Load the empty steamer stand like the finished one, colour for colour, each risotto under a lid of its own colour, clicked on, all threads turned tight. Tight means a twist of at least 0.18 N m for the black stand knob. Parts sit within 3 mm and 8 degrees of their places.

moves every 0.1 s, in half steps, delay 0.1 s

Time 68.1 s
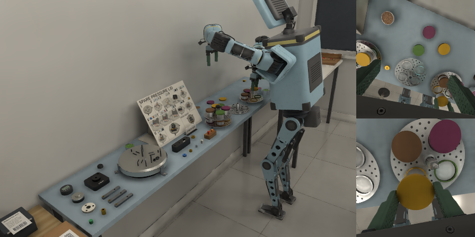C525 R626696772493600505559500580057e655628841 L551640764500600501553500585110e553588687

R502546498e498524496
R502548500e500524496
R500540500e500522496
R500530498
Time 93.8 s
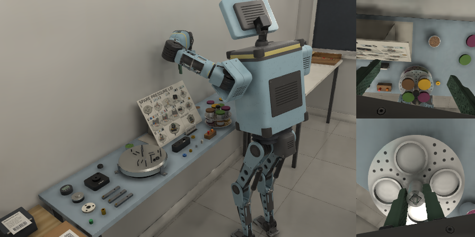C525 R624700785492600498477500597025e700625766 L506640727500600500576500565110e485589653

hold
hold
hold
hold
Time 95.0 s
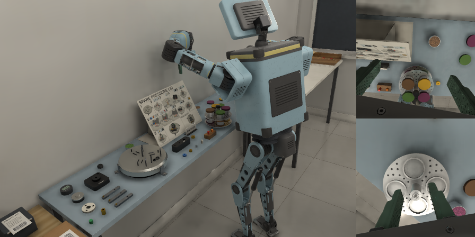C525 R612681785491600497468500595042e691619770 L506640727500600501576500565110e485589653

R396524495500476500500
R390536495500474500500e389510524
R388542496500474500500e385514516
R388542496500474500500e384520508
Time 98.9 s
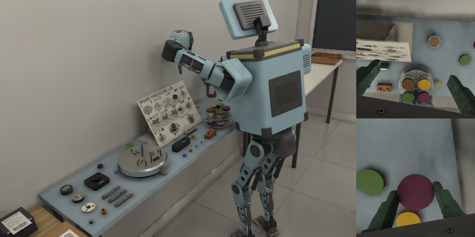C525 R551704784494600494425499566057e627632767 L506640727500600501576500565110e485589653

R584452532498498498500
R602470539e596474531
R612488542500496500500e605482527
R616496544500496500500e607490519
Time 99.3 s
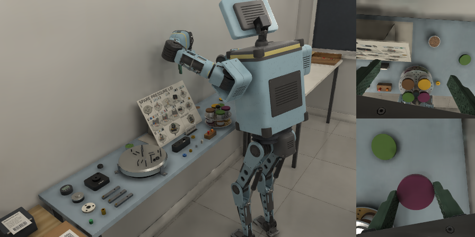C525 R568696790494600494424500565057e641628773 L506640727500600501576500565110e485589653

R620502544e603496511
R618500546498498500500e600494503
R618500546498496500500e596496495
R618502544e590498490
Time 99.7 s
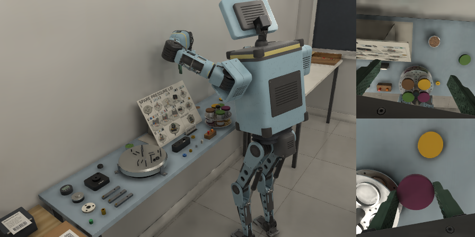C525 R594696800494600493423500563057e664626775 L506640727500600501576500565110e485589653

R616500544500498498500e585498486
R618502544500496498500e579498484
R618500546e573500480
R616496546500498500500e567498477
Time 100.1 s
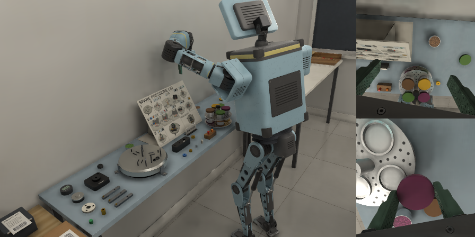C525 R620697810495600493421500561057e683626772 L506641727500600500576500565110e485589653

R604500541500498500500e553498479
R590504534
R565500527500498500500
R545498518
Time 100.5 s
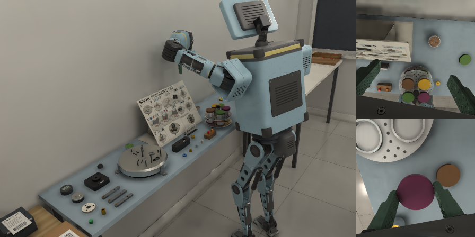C525 R641696818494600493420500561057e695626768 L506640727500600500576500565110e485589653

R522500509
hold
hold
hold
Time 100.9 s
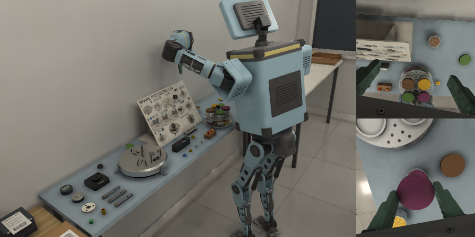C525 R646696820494600493420500560057e698626767 L506640727500600501576500565110e485589653

hold
hold
R500518502
R502538502
R502554502
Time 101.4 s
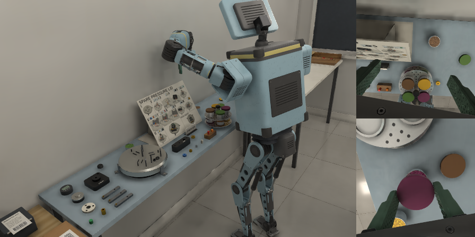C525 R646700820495600492420500560057e697628767 L506640727500600501576500565110e485589653

R500558502
R500552500
R500540500
R500528500
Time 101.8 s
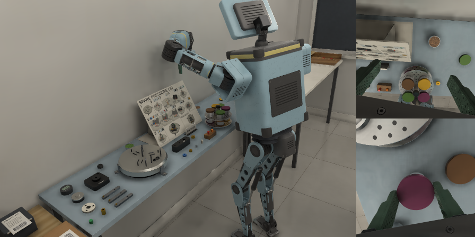C525 R646710821494600493420500560057e695631768 L506640728500600501576500565110e485589653

R500522500e492502502
R500518500
R502520500
R502524500
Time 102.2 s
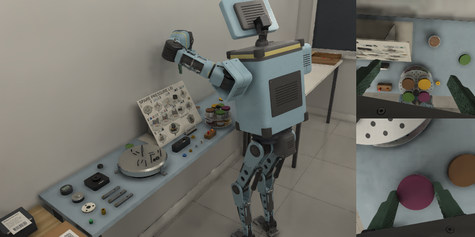C525 R646713821494600493420499560057e694632768 L506640727500600501576500565110e485588653

R502526500
R502526500
hold
hold
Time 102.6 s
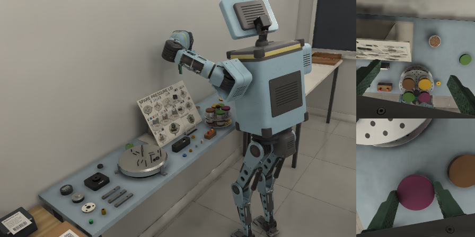C525 R646714821494600493420500560057e693632768 L506641727500600501576500565110e485589653

hold
R502506500
R500486500
R500454496
R496420490
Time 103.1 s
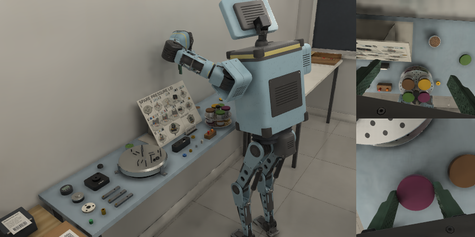C525 R646712821495600493420500560057e695631768 L506641728500600500576500565110e485589653

R489404475
R482404457
R475414439e531464484
R468428423
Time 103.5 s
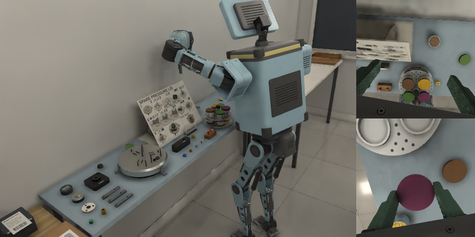C525 R644694815494600493420499560057e700626766 L506640727500600501576500565110e485588653

R461442408
R459456400
R457470396500500500500
R457482398
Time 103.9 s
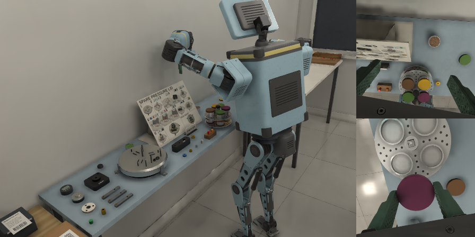C525 R636681797494600493420500560057e706621763 L506640727500600501576500565110e485588653

R463500408
R470514423e490498506
R477522447e490498506
R484520467
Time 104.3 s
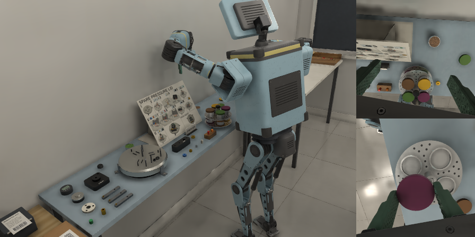C525 R628681777495600494420500560057e705621763 L506640727500600501576500565110e485589653

R491512482
hold
hold
hold
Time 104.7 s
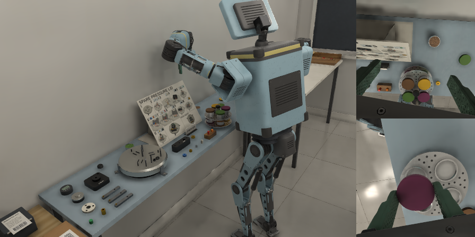C525 R626684772495600493420500560057e704621763 L506640727500600501576500565110e485589653

R502518500
R502536500
R500548498
R500548498
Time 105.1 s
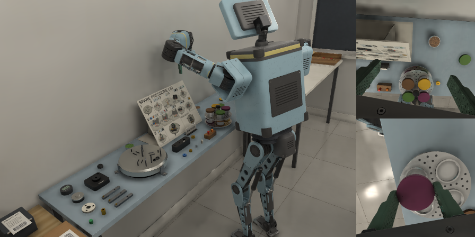C525 R626687772495600493420500560057e704622764 L506640727500600501576500565110e485589653

R500540500
R500530500
R500522500
R500516500
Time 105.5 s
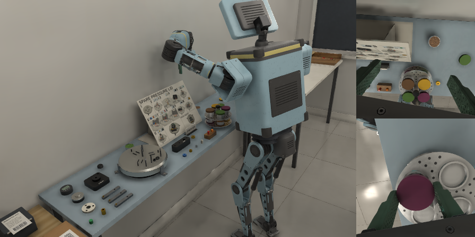C525 R626696772495600493420500560057e703625764 L506640727500600501576500565110e485589653

R500508500
hold
hold
R500502498498500500515
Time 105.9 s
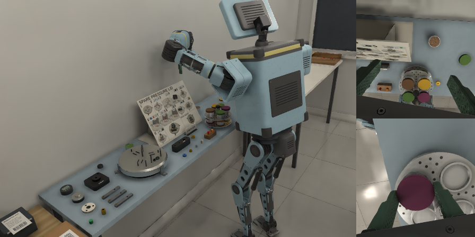C525 R626698772494600493420499560057e703626764 L506640727500600501576500565110e485589653

R500500498
hold
hold
hold
hold
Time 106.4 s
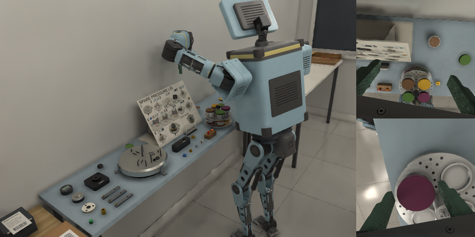C525 R626698772494600493420500560072e703626764 L506640727500600501576500565110e485589653

hold
R500480502
R496458502
R486438507
R475432511e481472511
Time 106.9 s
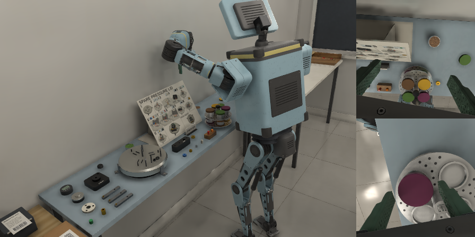C525 R626694773494600493420500560072e703625764 L506640728500600501576500565110e485589653

R455448518502502498500e457474522
R437474525502504498504e439484529
R417506532500504500500e420498534
R404530539
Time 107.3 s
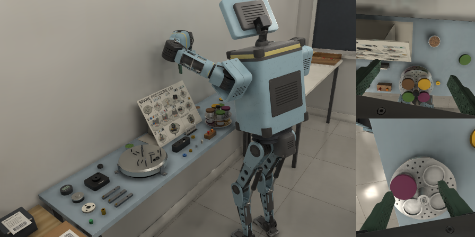C525 R617683776495600493421500561075e695620768 L506640727500600501576500565110e485588653

R396546541500504500500
R392552543500506500500
R392558541
R394562541502504502500e384532504
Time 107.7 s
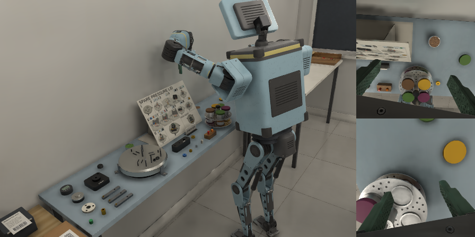C525 R595691785495600493423501564076e672624775 L506640728500600501576500565110e485589653

R408562537502506502500e396532495
R425560532e409534488
R451552520
R475542511
